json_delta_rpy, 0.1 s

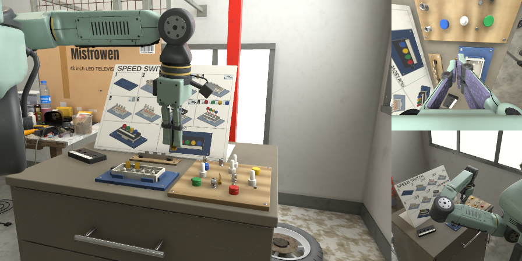R 628 -17 86, 15 13 -98, -97 -16 -17, 1. Base. Camera 81 -338 246, 88 42 -22, 44 -90 1

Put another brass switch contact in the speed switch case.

{"arm": {"position": {"x": -8.5, "y": 12.6, "z": -10.3}, "rotation": {"roll": 0.2, "pitch": -0.8, "yaw": 0.1}, "grip": 0.00}}
